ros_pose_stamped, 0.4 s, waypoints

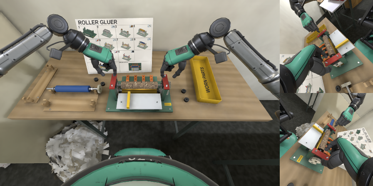R 448 -129 947, 1 3 -100, 1 100 4, 20, tips 15 22 124, 15 72 125, 6 44 74, -10 40 66, -22 40 59. L 457 143 949, 0 -3 -100, 0 100 -3, 21, tips 14 -22 125, 15 -72 126, 6 -43 74, -10 -40 66, -21 -39 59. Base. Head 0 50. Camera 122 0 1299, 55 0 -83, 0 -100 0
right_pose: {position: {x: 0.4483, y: -0.1295, z: 0.9468}, orientation: {x: 0.006, y: 1.000, z: 0.017, w: 0.002}}
right_gripper: {position: 0.0204}
right_thumb: {thumb_x: 0.0149, thumb_y: 0.0223, thumb_z: 0.1240}
right_index: {index_x: 0.0151, index_y: 0.0719, index_z: 0.1253}
right_middle: {middle_x: 0.0061, middle_y: 0.0436, middle_z: 0.0739}
right_ring: {ring_x: -0.0097, ring_y: 0.0399, ring_z: 0.0661}
right_little: {little_x: -0.0218, little_y: 0.0396, little_z: 0.0592}
left_pose: {position: {x: 0.4569, y: 0.1432, z: 0.9489}, orientation: {x: 0.000, y: 1.000, z: -0.013, w: 0.001}}
left_gripper: {position: 0.0208}
left_thumb: {thumb_x: 0.0144, thumb_y: -0.0220, thumb_z: 0.1245}
left_index: {index_x: 0.0150, index_y: -0.0724, index_z: 0.1259}
left_middle: {middle_x: 0.0064, middle_y: -0.0431, middle_z: 0.0737}
left_ring: {ring_x: -0.0100, ring_y: -0.0402, ring_z: 0.0660}
left_little: {little_x: -0.0214, little_y: -0.0390, little_z: 0.0594}
base: {forward: 0.0000, left: 0.0000, turn_left: 0.000}
head: {pan: 0.002, tilt: 0.878}

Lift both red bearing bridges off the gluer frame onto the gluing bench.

right_pose: {position: {x: 0.4469, y: -0.1222, z: 0.9149}, orientation: {x: 0.006, y: 1.000, z: 0.019, w: 0.002}}
right_thumb: {thumb_x: 0.0150, thumb_y: 0.0222, thumb_z: 0.1240}
right_index: {index_x: 0.0150, index_y: 0.0711, index_z: 0.1252}
right_middle: {middle_x: 0.0058, middle_y: 0.0432, middle_z: 0.0733}
right_ring: {ring_x: -0.0097, ring_y: 0.0399, ring_z: 0.0662}
right_little: {little_x: -0.0207, little_y: 0.0386, little_z: 0.0592}
left_pose: {position: {x: 0.4477, y: 0.1306, z: 0.9166}, orientation: {x: 0.000, y: 1.000, z: -0.016, w: -0.001}}
left_gripper: {position: 0.0213}
left_thumb: {thumb_x: 0.0146, thumb_y: -0.0219, thumb_z: 0.1246}
left_index: {index_x: 0.0150, index_y: -0.0727, index_z: 0.1259}
left_middle: {middle_x: 0.0063, middle_y: -0.0432, middle_z: 0.0740}
left_ring: {ring_x: -0.0100, ring_y: -0.0398, ring_z: 0.0658}
left_little: {little_x: -0.0211, little_y: -0.0391, little_z: 0.0594}
base: {forward: -0.0001, left: 0.0001, turn_left: 0.000}
